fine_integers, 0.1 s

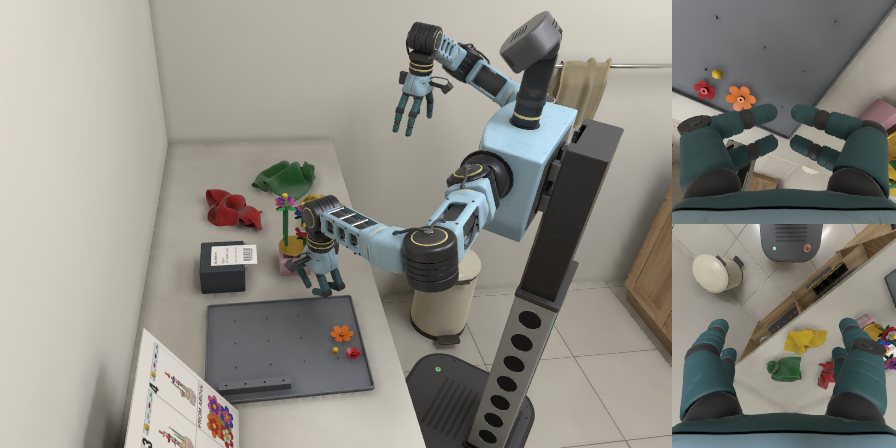R 345 -51 1189, 0 0 -100, 0 100 0, 112, tips 19 -66 131, 19 66 131, -19 66 131, -19 -66 131. L 330 417 940, 0 0 -100, 94 -34 0, 11, tips 19 14 109, 19 -14 109, -19 -14 109, -19 14 109. Base. Camera -180 1256 1855, 40 -70 -59, -85 -53 6
34453,-5080,118917,1,-31389,24,11170,1857,-6584,13116,1857,6569,13122,-1857,6569,13122,-1857,-6569,13122,32978,41684,93987,25702,18011,48,1096,1853,1359,10886,1857,-1357,10934,-1857,-1372,10919,-1857,1399,10913,0,0,0

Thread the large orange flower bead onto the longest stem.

34458,-5083,118916,0,-31407,15,11170,1857,-6583,13117,1857,6567,13123,-1857,6567,13123,-1857,-6567,13123,29590,42928,90556,27307,15453,15,1100,1853,1345,10925,1857,-1327,10938,-1857,-1391,10911,-1857,1391,10947,1,0,0
